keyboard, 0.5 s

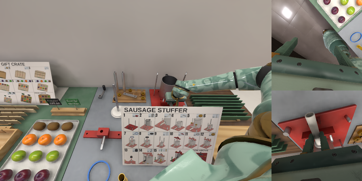R 232 557 468, 2 94 35, -100 2 -1, 19. L -511 283 -79, 0 100 1, 87 0 49, 110. Base. Camera 625, 0 69 72, 100 0 0

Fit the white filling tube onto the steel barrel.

R> f12 s1 x19
